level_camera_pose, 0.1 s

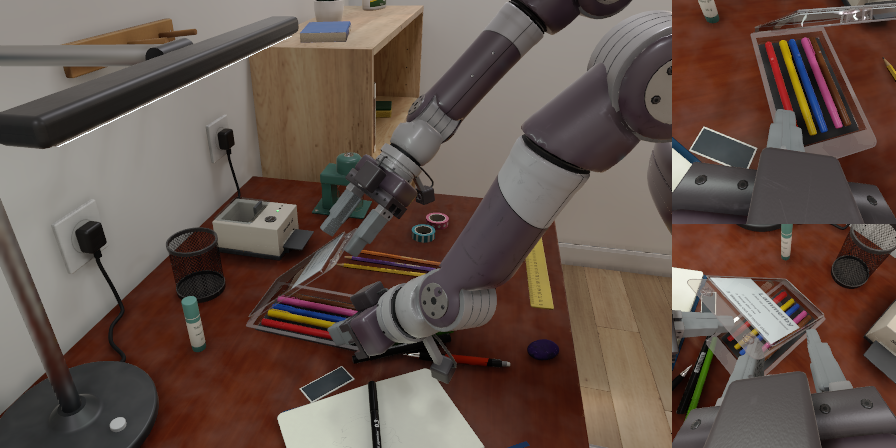R -4 395 665, -63 70 -33, -58 -15 80, 50. L -10 483 546, -57 65 51, 67 1 74, 0. Camera 514, -2 49 87, 100 3 0
R499599416437570467442485580050 L498621387443565551567501574000

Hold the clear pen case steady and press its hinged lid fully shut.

R503605416441574468438483577050 L498621387443565551567500574000
